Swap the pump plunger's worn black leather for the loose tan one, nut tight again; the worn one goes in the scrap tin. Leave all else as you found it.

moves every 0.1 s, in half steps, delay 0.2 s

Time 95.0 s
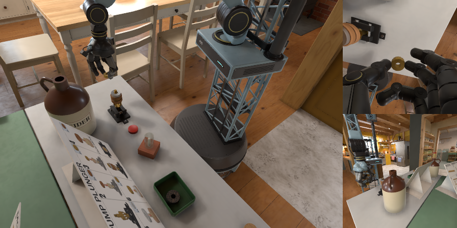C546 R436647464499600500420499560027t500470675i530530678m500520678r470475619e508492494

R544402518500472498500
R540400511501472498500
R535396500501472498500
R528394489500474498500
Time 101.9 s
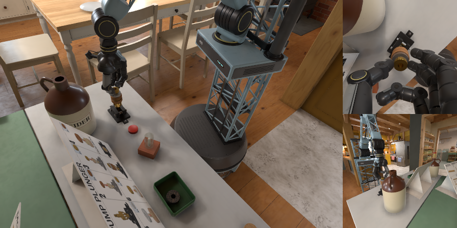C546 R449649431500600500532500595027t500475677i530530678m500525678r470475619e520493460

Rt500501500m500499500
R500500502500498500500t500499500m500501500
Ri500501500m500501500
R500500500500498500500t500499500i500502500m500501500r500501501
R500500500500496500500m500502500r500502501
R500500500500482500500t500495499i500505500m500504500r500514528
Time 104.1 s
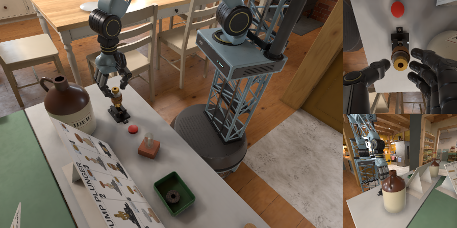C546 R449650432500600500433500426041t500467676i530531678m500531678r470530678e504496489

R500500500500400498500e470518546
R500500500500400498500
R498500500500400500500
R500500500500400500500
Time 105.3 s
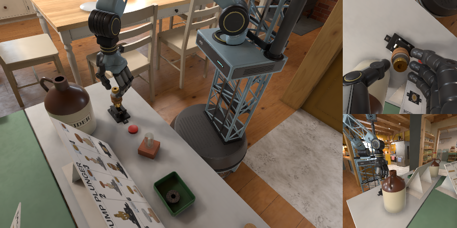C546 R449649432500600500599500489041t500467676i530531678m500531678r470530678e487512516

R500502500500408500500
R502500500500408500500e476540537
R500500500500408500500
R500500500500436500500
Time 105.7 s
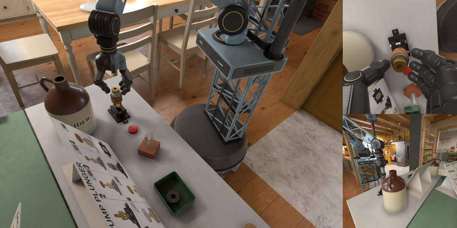C546 R449650431500600501583500556041t500467676i530531678m500531678r470530678e482519523

R500500500500472500500
hold
hold
Rt500501500m500499500
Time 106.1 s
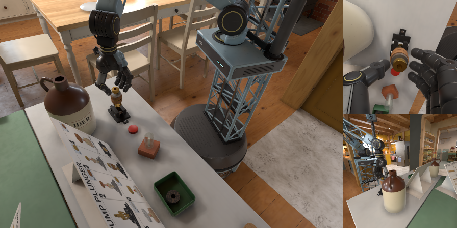C546 R449650431500600500569500572041t500467676i530531678m500531678r470530678e480523526

R500500500500502500500t500504500i500496500m500496500r500496500
Rt500505500i500493500m500495500
R500500500500502500500t500505500i500495500m500495500r500495500
Rt500505500i500496500m500495500r500496500
R502500500500504500500t500505500i500496500m500495500r500496500
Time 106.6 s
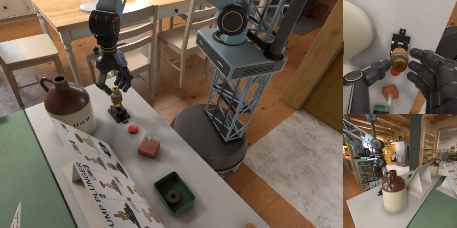C546 R449650431500600500570500571033t500471676i530526678m500527678r470527678e480523526

R500500500500506500500t500501500i500501500m500499500r500501500
R500500500500514500500t500510496i500496499m500495498r500496499
R500500500500542500500t500520492i500491497m500490496r500491497
R502500500500572500500t500526489i500488496m500486495r500487496e515472478
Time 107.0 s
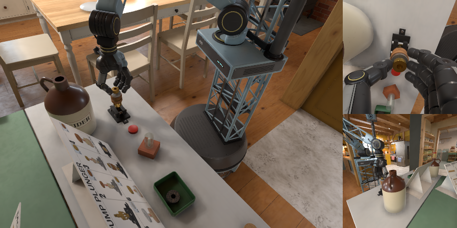C546 R449650431500600500573500569028t500473676i530524678m500525679r470524678e480522525

R502498501500590500500i500491497m500485495
R503498503500594500500i500494499m500482495r500494499
R504496501500594500500t500520492i500498500m500483495r500498500
R504496501500594500500t500516494i500501501m500485496r500501501e526464465
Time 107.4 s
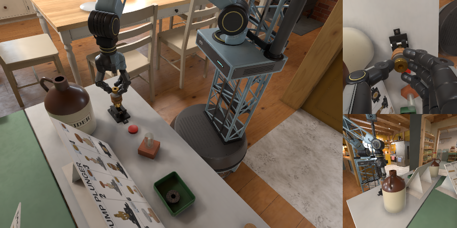C546 R448650431500600500599500514025t500478675i530512674m500526678r470512674e484515519

R504498501500596502500t500513495i500503501m500487496r500504501
R504496499500596502500t500510496i500505501m500488497r500505501
R503496497500598502500t500509497i500505501m500489497r500505501e527466460
R504498499500598500500t500508497m500488497r500503501
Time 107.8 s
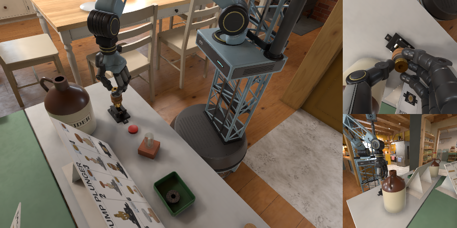C546 R449650432500600500589500454025t500478675i530513675m500526678r470513675e490508511

R501498498500598500500t500509497
R501498498500598502500t500511496i500499500m500487496r500499500
R500498500500598502500t500512496
R500498498500600502500t500513496m500487496
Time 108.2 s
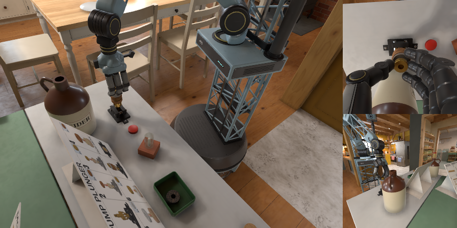C546 R449650431500600500528500404026t500477675i530517676m500526678r470517676e495502502

R500498498500600500500t500512496
R500498498500600500500t500511496e523484461
R498498500500602502500m500487497
R498498500500602502500t500510497i500501501r500501501
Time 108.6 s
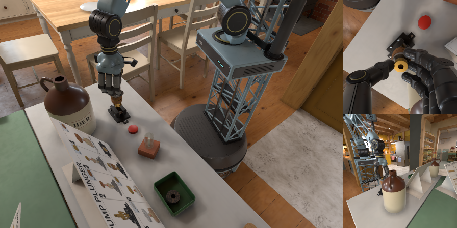C546 R450650431501600500464500407026t500477675i530516675m500526678r470516676e501498493

R498498500500602500500t500509497
R496498501500602500500m500488496
R497498503502604500500t500508497i500501500m500490497r500501500
R499498502502604500500t500506498i500502500m500491497e522494462
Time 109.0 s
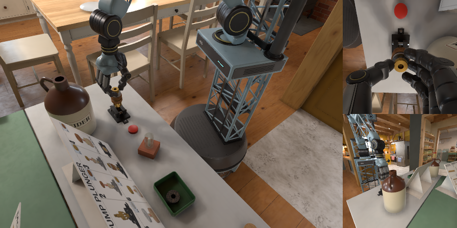C546 R450650431500600499406500465026t500476676i530517676m500525679r470517677e506495484

R499498502500602500500r500502500
R499498502500602502500m500490497
R499498502502602501500t500508497i500499500r500501500
R499500502502602500500t500511497i500498500m500489497r500498500
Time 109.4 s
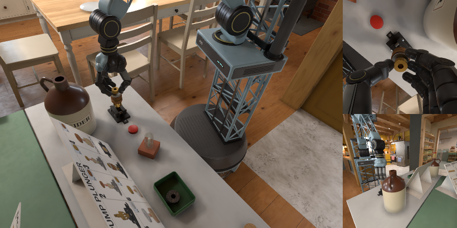C546 R449650431500600500408500540026t500475676i530518676m500525678r470518677e511493476

R500498502500602500500t500511496
R500498502500602500500e521498466
R500498502500602500500t500510497
R501498504502604500500t500509497i500501500m500491497r500501500
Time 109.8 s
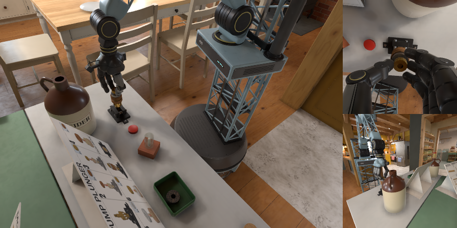C546 R449650431500600500452500588026t500476676i530517676m500525679r470517677e516493467

R501498504502602500500t500508497
R502500501500602500500t500508497r500502500
R502498501500600500500t500507498i500501501m500491498
R502498501502568500500t500508497i500501500e515502476
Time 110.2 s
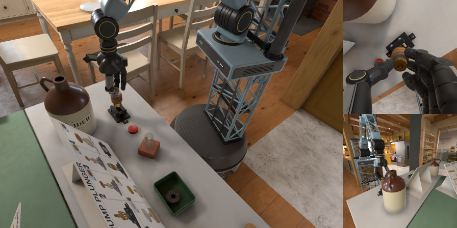C546 R449650431500600500535500594026t500475676i530518676m500525678r470518677e520494459

R502500501502528500500t500510497m500491497r500499500
Rt500509497r500499500
Ri500499500
R500500500500500500500t500510497
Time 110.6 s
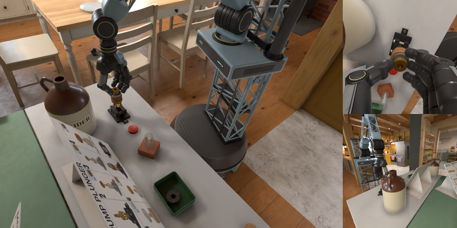C546 R449650431500600500563500578026t500475676i530518677m500524679r470518677e522494456

hold
hold
hold
R500500500500500500500
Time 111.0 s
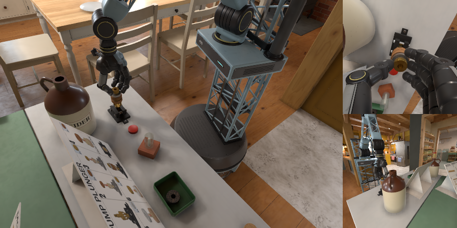C546 R449650431500600500563500578026t500476676i530517677m500525678r470518677e522494456

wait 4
R502498501500498500500t500504499m500494499
R504498501500496500500t500501500m500499500
R504498501500494500500t500499500i500501500m500501500r500501500
R502498501500486500500
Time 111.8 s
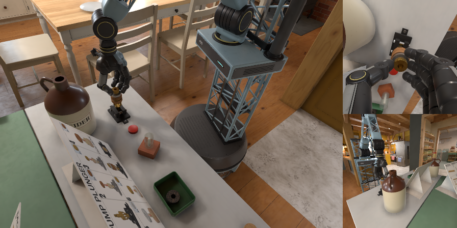C546 R449650431500600500562500579027t500475676i530517677m500526679r470518677e522494456

R502500501500454500500t500500499i500502500m500501499r500502500
R500500502500418500500t500500499i500502500m500502500r500502500
R500500502500400500500t500497499i500505500m500505500r500505500
R500500502500398500500t500493499i500510501m500506500r500510501
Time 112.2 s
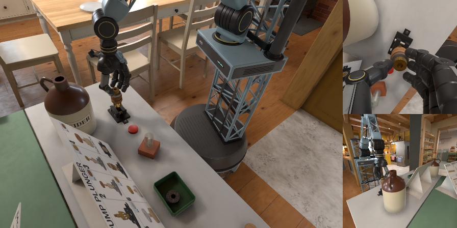C546 R449650431500600500533500594031t500473676i530519677m500527678r470519677e520494459

R500500500500398500500t500493500i500509501m500504500r500509501
R500500500500398498500t500496500i500507501m500501500
R500500502500398498500m500499500r500503501e473500548
R500500502498398499500t500501500
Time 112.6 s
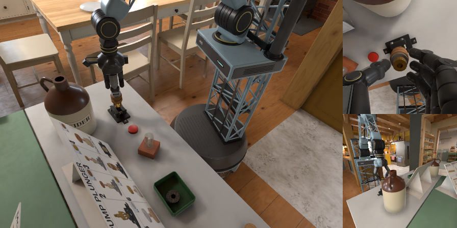C546 R449650431500600501450499587042t500467676i530529678m500532678r470529678e516493467

R500500502498398500500
R500500500500398500500r500501500
R500500500500398500500
R500500502500398498500
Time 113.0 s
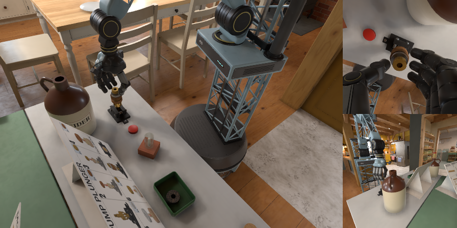C546 R449650431500600500407499537040t500467676i530530678m500531678r470530678e511493476

R500500502500398498500
R500500500500398500500e474510545
R500500500500398500500
R500500502500398498500
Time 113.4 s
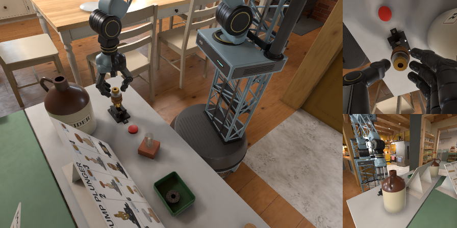C546 R449650431499600500412500453040t500468676i530530678m500531678r470531678e506495484

R500500500500398498500
R498500500500398500500
R500500500500400500500
R500500500500400498500e471522548
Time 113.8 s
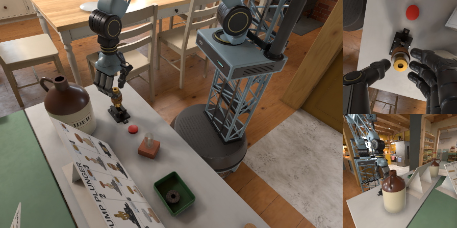C546 R449650431500600500459500409040t500468676i530530678m500531678r470531678e501498493

R498500500500402498500
R499500502500402500500
R500500498500402500500
R501500498500402500500e470528544
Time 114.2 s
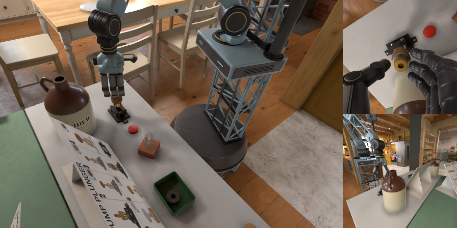C546 R449650431500600500532500405040t500468676i530530678m500531678r470531678e495502503

R498500500500402500500
R500500502500404498500
R500500500500406498500
R500500498500406500500
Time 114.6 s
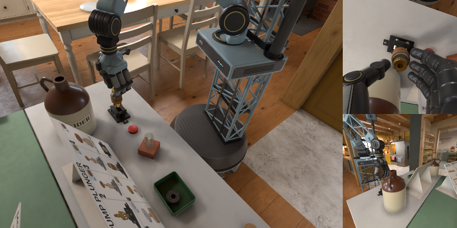C546 R449650431500600500591500458040t500468676i530530678m500531678r470531678e489508512

R500502498500406500500e475538539
R502502500500406500500
R500500500500406500500
R502498500500408500500
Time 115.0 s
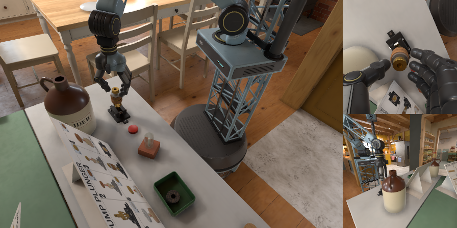C546 R449650431500600500598500518040t500468676i530530678m500531678r470531678e484516520

R502500500500412500500e475540533
R500502500500440500500
R498502500500476500500
hold
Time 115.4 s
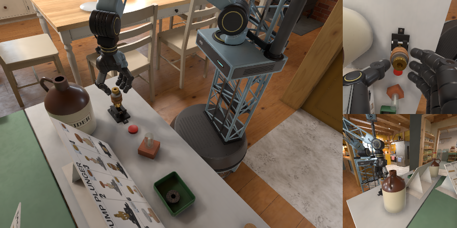C546 R449650431500600500570500572040t500468676i530530678m500531678r470531678e479523526

hold
Rm500498500r500499500
R502500500500502500500t500504500i500496500m500495500r500495500
Rm500494500
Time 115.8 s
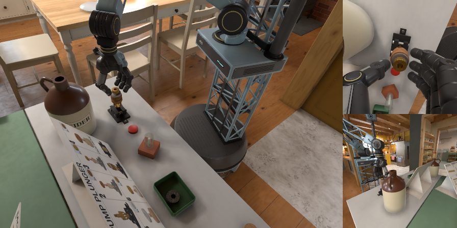C546 R449650431500600500570500572040t500468676i530530678m500531678r470531678e479523526

R500500500500502500500t500504500i500496500m500494500r500495500
Rt500504500i500496500m500494500r500495500
R500498500500502500500t500504500i500496500m500499500r500495500
R500498500500506500500t500504500i500496500
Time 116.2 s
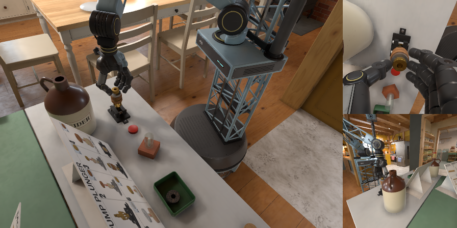C546 R449650431500600500571500571029t500472676i530525678m500525679r470524678e479523526

R500500500500514500500t500509497i500497499m500493497r500496498
R500500500500542500500t500518493i500492498m500487496r500492497
R500500502500574500500t500524490i500490496m500484495r500489496
R500498502500590500500t500521491i500493497r500493497
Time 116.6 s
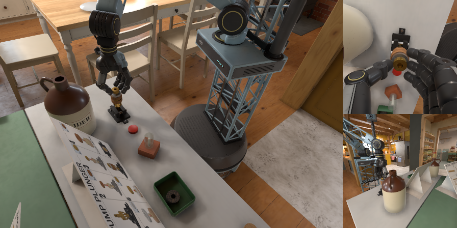C546 R449650431500600500580500560026t500475675i530520677m500525678r470518677e480521524

R502498501500594500500t500520493i500495499m500482495r500495499e523466470
R502498501500594500500t500517493i500499500m500483495r500499500
R504498501500594500500t500516494i500501501r500500501
R504498501500594502500t500513495i500502501m500486496r500502501
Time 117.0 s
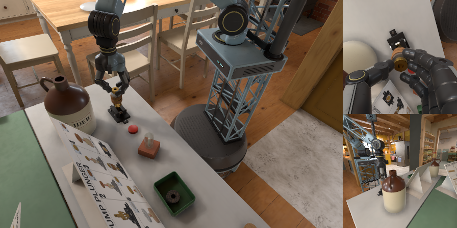C546 R449650431500600500599500488025t500477675i530513674m500525679r470511674e485514518

R504498501500596502500t500512496i500503501m500487496r500503501
R504498501500598500500t500510497i500503501m500488497r500503501e525468461
R502500501500598500500t500509497i500503501m500487497r500503501
R502500500500598500500
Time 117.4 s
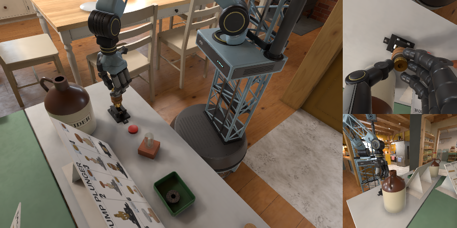C546 R449650431500600500574500432026t500476675i530515675m500525679r470513675e491507509

R502498500500600502500
R502500500500600502500t500508497i500501500m500488496e527476458
R502500500500598500500r500501500
R500500500500598500500t500509497
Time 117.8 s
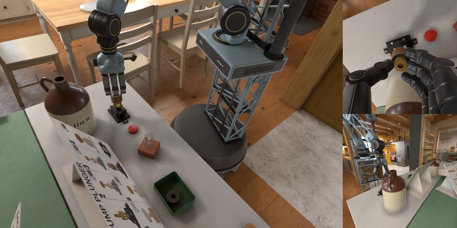C546 R449650431500600500500500400026t500475675i530517676m500525679r470515676e497501500

R500500500502600500500t500510497m500488497
R502500500502600500500t500512496i500499500m500487496r500499500
R500500500500602500500
R500500500500602502500m500486496r500498500
